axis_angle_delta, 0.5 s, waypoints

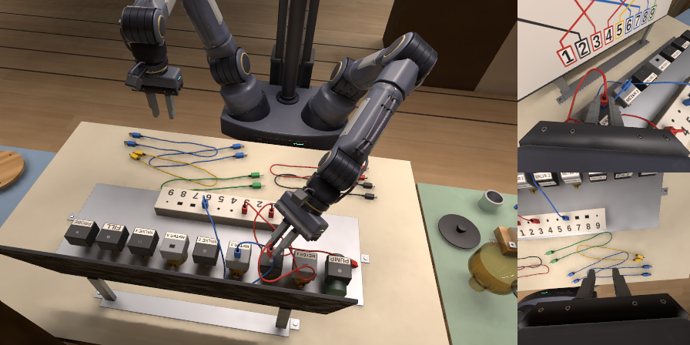R 412 -299 253, 0 0 -100, 0 -100 0, 31. L 676 21 126, 50 -50 -71, -70 -71 0, 13. Base. Camera 1043 18 797, -65 -7 -75, -14 99 3

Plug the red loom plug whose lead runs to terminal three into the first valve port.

right position: 0.0 0.0 0.0; rotation: -0.62 -0.79 0.03 0.1
left position: -0.2 0.2 -1.3; rotation: 0.09 0.32 -0.94 0.2; gripper: 0.0
base: 0.0 0.0 0.0
